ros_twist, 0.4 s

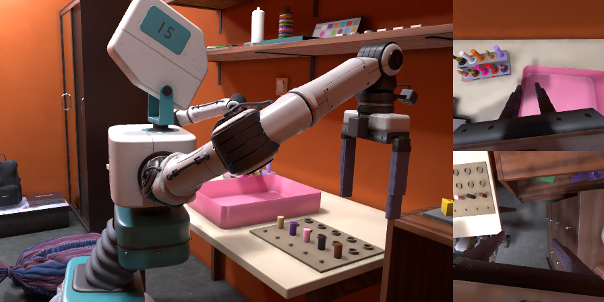R 389 -470 246, 0 0 -100, 0 -100 0, 128. L 515 371 160, 46 22 -86, 42 -91 0, 35. Base. Camera -87 -1075 463, 30 94 -17, 95 -30 2

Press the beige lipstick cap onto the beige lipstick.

right_twist: {linear: {x: 0.000, y: 0.000, z: 0.000}, angular: {x: 0.00, y: 0.00, z: 0.00}}
right_gripper: {position: 0.128}
left_twist: {linear: {x: -0.046, y: -0.231, z: -0.023}, angular: {x: 0.00, y: 0.00, z: 0.00}}
left_gripper: {position: 0.035}
cmd_vel: {linear: {x: 0.000, y: 0.000}, angular: {z: 0.000}}
